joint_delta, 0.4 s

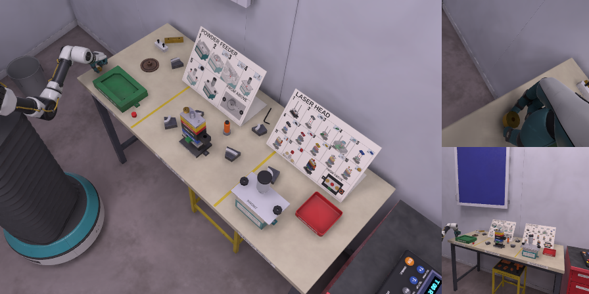R joints 28 -1 81 0 -71 0, 595 -224 17, 0 1 -100, 100 0 0, 10, tips 15 30 124, 15 65 125, 7 44 67, -9 40 59, -21 40 53. Torso joints 390. Base. Camera -645 -1245 1503, 53 15 -84, 27 -96 0

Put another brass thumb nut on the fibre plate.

R534500571500396500490t502512497i501489497m500501496r499502498l500501498 B500500500
